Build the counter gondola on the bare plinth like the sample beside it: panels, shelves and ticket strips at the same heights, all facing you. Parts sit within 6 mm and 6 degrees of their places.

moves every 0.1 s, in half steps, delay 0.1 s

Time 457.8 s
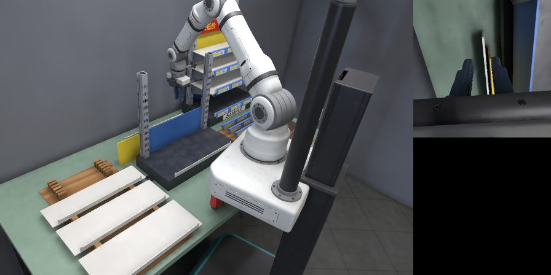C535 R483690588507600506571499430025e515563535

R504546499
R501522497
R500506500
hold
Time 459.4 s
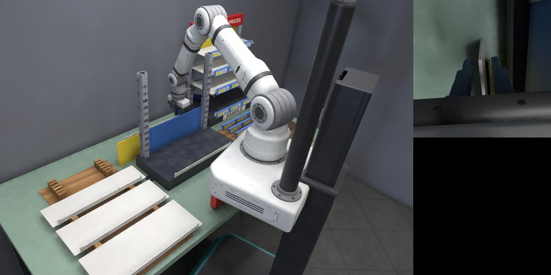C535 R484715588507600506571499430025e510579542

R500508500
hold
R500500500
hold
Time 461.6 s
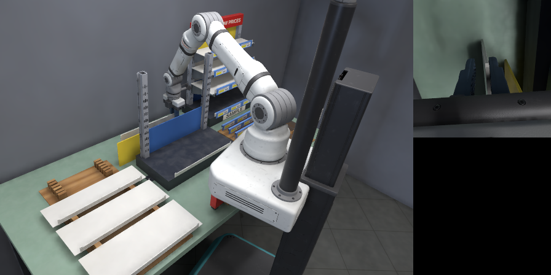C535 R478717594506600506571500429018e508584544

R494498494498500501500
R487498486497500503500
R474500473496500506500
R464500464492500507500
R455500454491500510500
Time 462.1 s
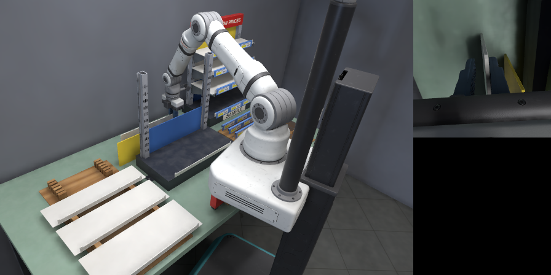C535 R474717590504600504571500429018e506583542

R451500449489500510500
R450500447487500511500
R448498448487500511500
R448500448487500513500
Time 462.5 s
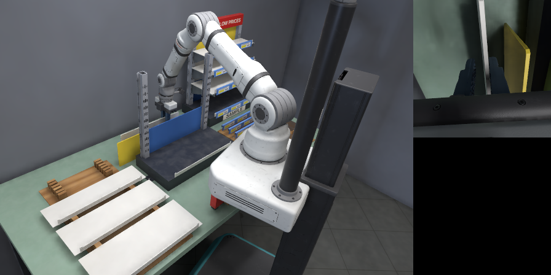C535 R464717580497600496571499429018e502583539

R448500446489500512500
R454500450489500510500
R458498457491500510500
R468498469492500509500
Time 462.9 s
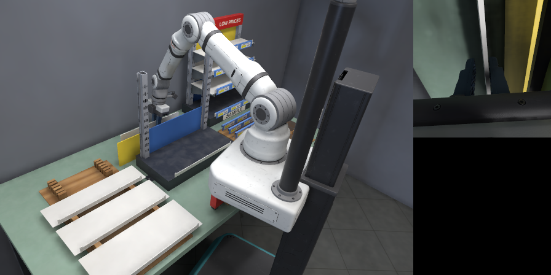C535 R454717570489599488571499429018e498583536

R480498479496500506482
R490500489
R497500497498500501500
hold
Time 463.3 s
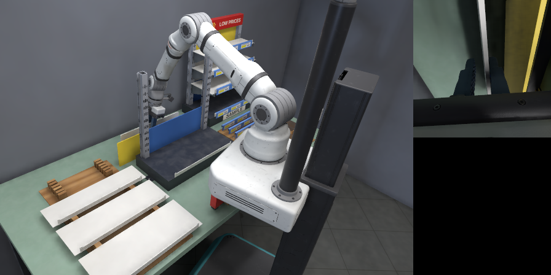C535 R450716566486598486571500429011e497584535

hold
hold
hold
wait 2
R500492500
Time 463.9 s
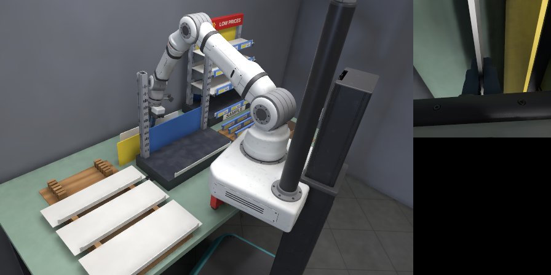C535 R450716567486598485571499429004e497584535

R500484500
R500462500
R500442500
R498416501
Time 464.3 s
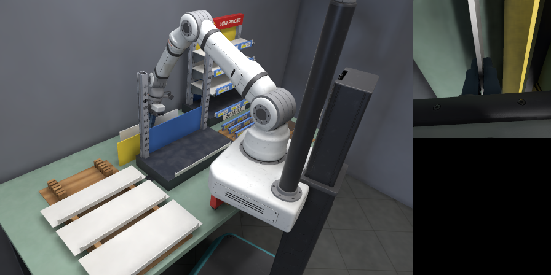C535 R450710567486598485571499429004e499579534

R500400500
R500390500
R502384499
R504380501
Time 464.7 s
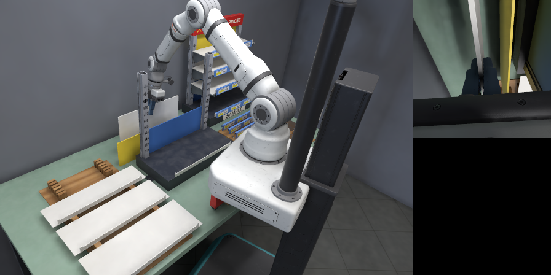C535 R450689567486598485571500429004e504565528

R509376501
R513372502
R517368501
R523366501500498500500
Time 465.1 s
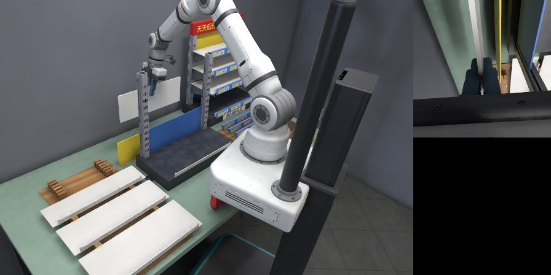C535 R452663567486598485571500429004e513551520

R527368499
R534370499
R535370497
R540370493
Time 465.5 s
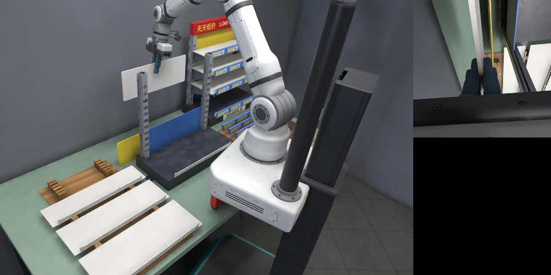C535 R459637567486598485571500430004e523540512

R543372490499498498500
R551376487
R556384483
R561404475
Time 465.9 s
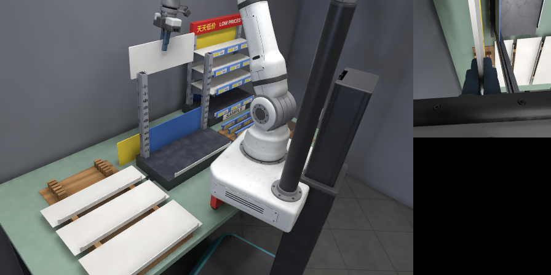C535 R468612564487598485572499430004e534532503

R559426469
R552456472
R538480476
R523498486
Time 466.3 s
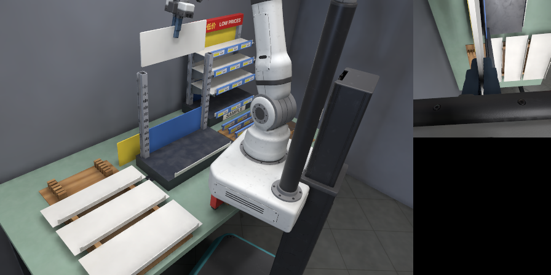C535 R479601559486598485572499430004e542527494

R510504492
R503504497
hold
hold
